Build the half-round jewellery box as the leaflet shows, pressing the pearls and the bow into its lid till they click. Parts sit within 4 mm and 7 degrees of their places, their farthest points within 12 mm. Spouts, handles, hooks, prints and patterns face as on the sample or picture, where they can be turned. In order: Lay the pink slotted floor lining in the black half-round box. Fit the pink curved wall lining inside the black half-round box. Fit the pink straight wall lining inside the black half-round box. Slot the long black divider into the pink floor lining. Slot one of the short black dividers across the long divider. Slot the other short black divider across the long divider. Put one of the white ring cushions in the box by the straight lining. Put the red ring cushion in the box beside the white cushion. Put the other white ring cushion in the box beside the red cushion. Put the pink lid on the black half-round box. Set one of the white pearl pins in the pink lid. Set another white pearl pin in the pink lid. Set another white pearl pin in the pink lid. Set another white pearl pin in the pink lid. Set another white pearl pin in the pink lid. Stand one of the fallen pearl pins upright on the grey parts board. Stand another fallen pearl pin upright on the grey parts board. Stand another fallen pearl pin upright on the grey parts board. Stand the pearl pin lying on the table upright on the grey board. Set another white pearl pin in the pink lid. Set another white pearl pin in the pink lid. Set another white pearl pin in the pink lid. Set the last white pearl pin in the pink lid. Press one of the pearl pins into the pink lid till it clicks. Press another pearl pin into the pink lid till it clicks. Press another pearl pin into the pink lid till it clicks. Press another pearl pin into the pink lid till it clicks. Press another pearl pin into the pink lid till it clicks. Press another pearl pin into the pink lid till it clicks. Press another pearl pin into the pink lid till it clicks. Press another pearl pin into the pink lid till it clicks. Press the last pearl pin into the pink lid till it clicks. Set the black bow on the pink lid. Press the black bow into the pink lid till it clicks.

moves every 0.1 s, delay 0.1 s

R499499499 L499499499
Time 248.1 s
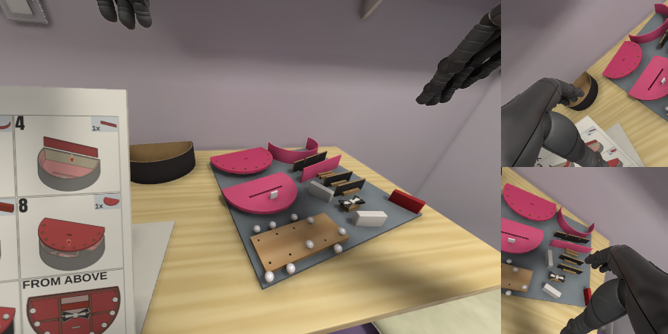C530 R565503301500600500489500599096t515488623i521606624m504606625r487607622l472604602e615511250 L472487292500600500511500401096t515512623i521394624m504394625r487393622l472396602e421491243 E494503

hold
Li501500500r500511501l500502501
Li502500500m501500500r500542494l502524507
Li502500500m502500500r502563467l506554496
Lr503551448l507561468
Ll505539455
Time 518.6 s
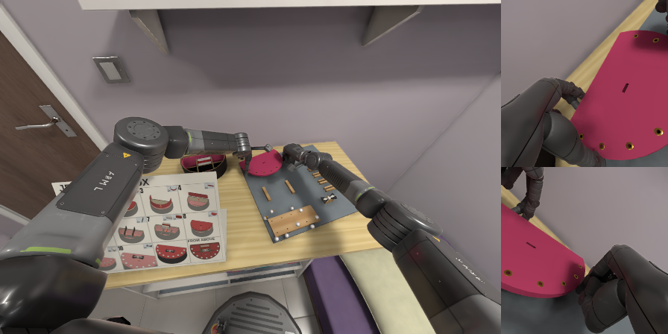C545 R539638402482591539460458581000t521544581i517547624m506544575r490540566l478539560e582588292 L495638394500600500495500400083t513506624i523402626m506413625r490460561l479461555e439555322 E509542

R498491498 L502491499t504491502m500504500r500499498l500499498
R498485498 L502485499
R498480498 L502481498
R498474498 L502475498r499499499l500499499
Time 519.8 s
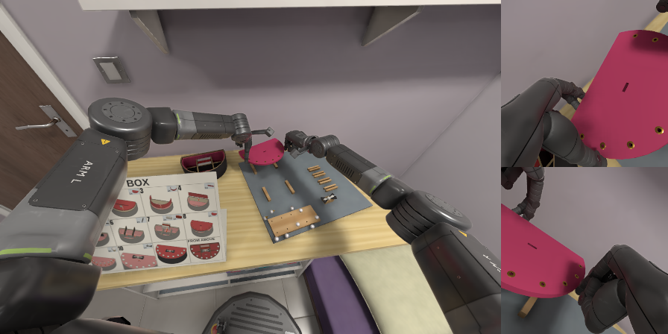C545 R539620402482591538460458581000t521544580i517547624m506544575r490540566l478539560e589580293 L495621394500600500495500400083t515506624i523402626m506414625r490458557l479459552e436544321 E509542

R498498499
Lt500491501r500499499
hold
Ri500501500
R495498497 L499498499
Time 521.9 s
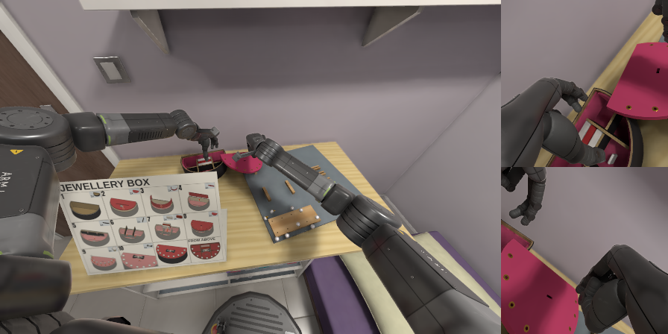C545 R497618393490591541475458587000t521544580i517548625m506544575r490540566l478539560e564589296 L452618393501600500477500403071t515498625i524405626m506419625r490459561l478460555e403543309 E509542

R493498498e493497502 Lt500496500i500503500m500505500
Re498499501 Lt500494500i500505500m500505500
Lt500494500i500506500m500505500
Lt500495500m500505500
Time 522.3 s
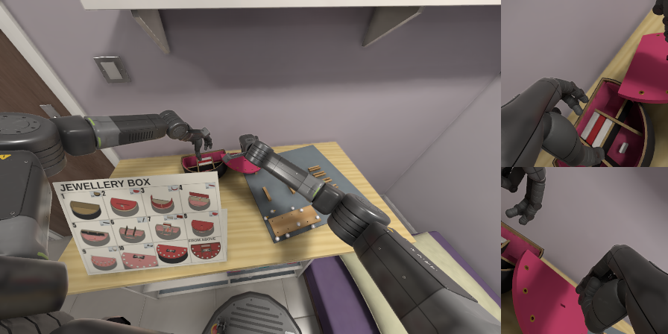C545 R491618392491591541476458588000t521544580i517548625m506544575r490540566l478539560e561588297 L447618393501600499475500403062t515494624i524411626m506425625r490460566l478461560e400544307 E509542

Lt500494500i500505500m500505500
Lt500495500i500505500m500505500
Lt500495500i500505500m500505500
Lt500495500i500505500m500505500
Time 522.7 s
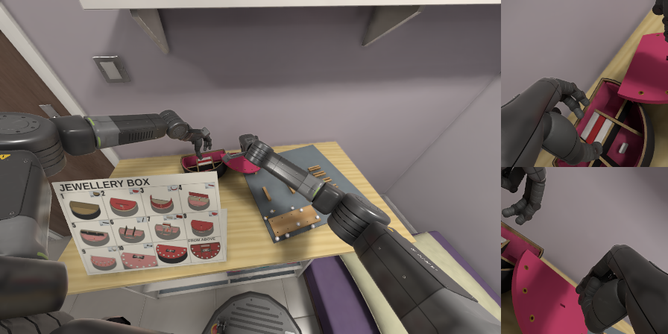C545 R491618392491591541476458588000t521544580i517548625m506544575r490540566l478539560e560588297 L447618393501600499475500403048t515488624i524417625m506432625r490460566l478461560e400544307 E509542

Lt500495500i500505500m500505500
Lt500495500i500505500m500505500
Lt499496500i500505500m500505500
Lt499496500i500505500m500505500
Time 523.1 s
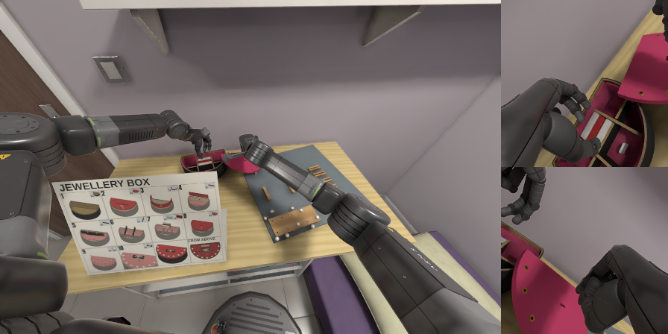C545 R491618392490591541476458588000t521544580i517548625m506544575r490540566l478539560e560588297 L447618393501600499475500403037t516482624i524424625m506438625r490460566l478461560e400544307 E509542

Lt500495500i500505500m501505500
Lt500495500i500505500m501505500
Lt500495500i500505500m500505500
Lt500495500i500505500m500505500
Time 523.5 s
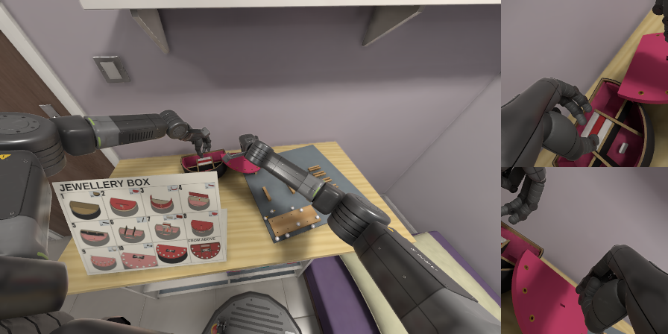C545 R491618392490591541476458588000t521544580i517548625m506544575r490540566l478539560e560588297 L447618393501600499475500403025t515477624i524430625m507444625r490460566l478461560e400544307 E509542

Lt500495500i500505500m500504500
Lt500495500i500505500
Lt500495500i500505500
Lt500495500i500505500
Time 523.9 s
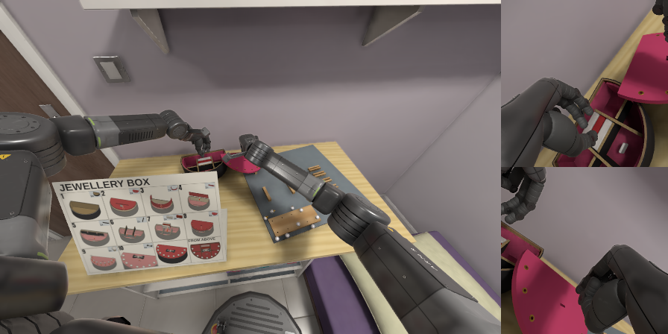C545 R491618392490591541476458588000t521544580i517548625m506544575r490540566l478539560e560588297 L447618393501600499475500403014t515471624i524436625m507449625r490460566l478461560e400544307 E509542

Lt500495500i500505500
Lt500495500i500505500
Lt500495500i500505500
R502499499 L502498499t500495500i500506500 B500500501
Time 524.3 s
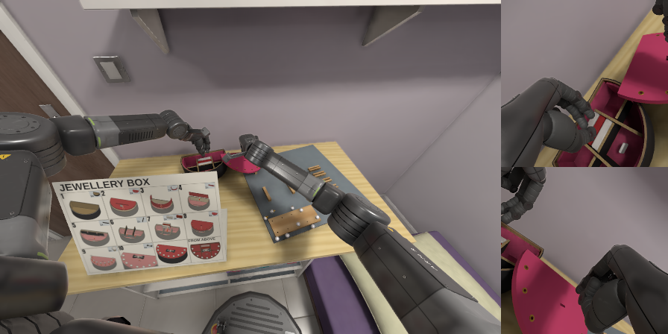C545 R491618392490591541476458588000t521544580i517548625m506544575r490540566l478539560e560588297 L447618393501600499475500403005t515465624i524442626m507449625r490460566l478461560e400544307 E509542

R505499499500501500500 L505498500500501500500t500495500i500506500 B500500503
R509499499500502500500 L510499502500502500500t500495500 B500500507
R513498499500502500500 L514499503500502500500t500497499i499502499m500502499 B500499511
R517498499500503500500 L517499503500503500500t500492497i499504498m499504498r500500498l501500498 B500499514
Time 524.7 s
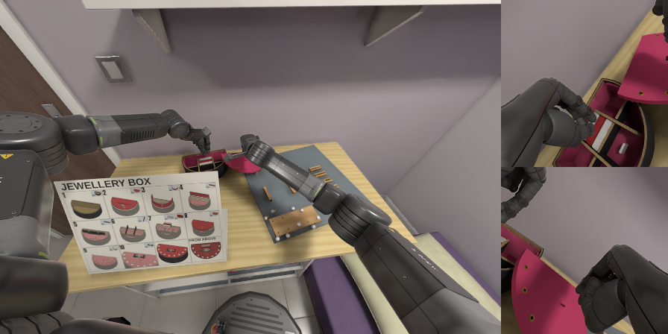C545 R494618392491591541477458588000t521544580i517548625m506544575r490540566l478539560e562589297 L449618394501600499474500403000t515459625i524449626m507449626r490460566l478461560e402544308 E509542

R521499499500504500500 L520498504500504500500i499504498r500500497 B500499516
R522499499500504500500 L523498505501504500500t500496499i499502500m500502499r500500497l501500497 B500499519
R523498499500504500500 L525498505501504500500i499502500m500502499r500500497 B500498520
R525498499500504500500 L526498505500504500500r500500497l500500498 B500498522
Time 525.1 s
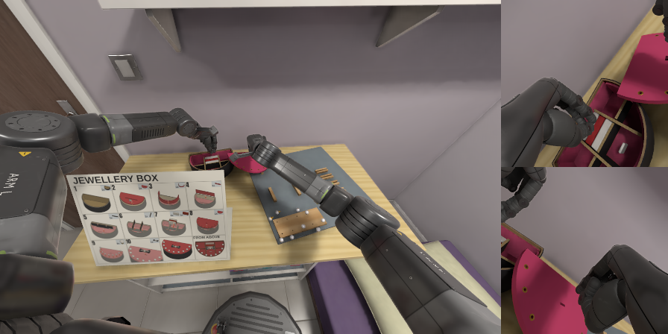C545 R500618392493591541481458589000t521544580i517548625m506544575r490540566l478539560e566590295 L456618396501600499469500405000t515458624i524449625m506450625r490460564l479461557e406545311 E509542

R527499498500505500500 L527499505500504500500r500499498l500499498 B500499522
R526499497500505500500 L527499505500505500500e521501509 B500499522
R523499497500504500500e515501496 L525499504500505500500e520502509 B500499521
R522499497501504500500e514500497 L523498503500504500500 B500499519
